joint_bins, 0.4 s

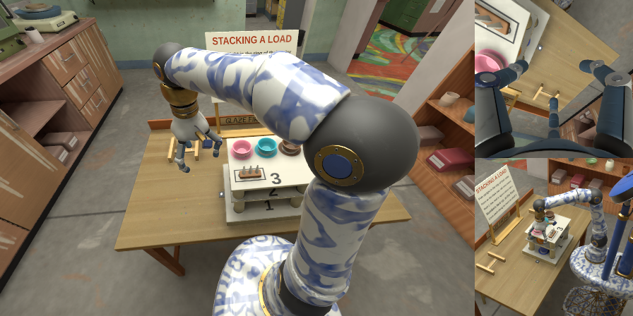R joints 13 9 54 93 -8 81 -49, 388 223 342, 1 0 -100, 0 100 0, 90, tips 0 -53 146, 46 26 146, -46 26 146. Torso joints 591. Base. Head -6 49. Camera 18 143 738, 66 -7 -75, -10 -99 0

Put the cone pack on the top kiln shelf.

124 131 128 125 125 129 132 162 128 128 128 128 128 128 128 128 128 128 128 128 128 128 128
